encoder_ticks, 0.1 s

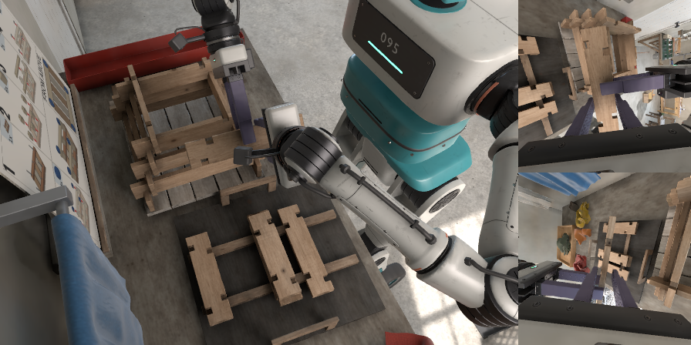R joints 119 50 -113 117 -54 41 63, 431 -33 1069, 13 69 -71, -12 -70 -70, 34. L joints 84 39 -70 107 115 -68 -125, 400 -14 1070, -13 -70 -70, -13 -69 71, 49. Torso joints 364. Base. Camera 658 411 1709, -27 -47 -84, -87 49 1
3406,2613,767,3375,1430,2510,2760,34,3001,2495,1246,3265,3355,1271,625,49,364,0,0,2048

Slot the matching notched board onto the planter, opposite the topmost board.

3405,2611,765,3375,1427,2505,2763,0,3001,2495,1247,3265,3355,1271,625,39,364,0,0,2048
